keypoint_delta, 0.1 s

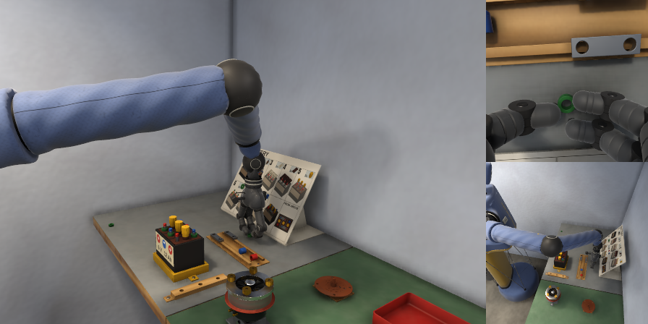R 39 539 1186, 0 100 0, -46 0 89, 7, tips 0 -18 159, 15 15 161, -15 9 159. Base. Camera 558, 0 23 97, 100 -1 0

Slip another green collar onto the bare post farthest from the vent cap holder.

R501492500496499505503499492t500504498i500495498m500500500
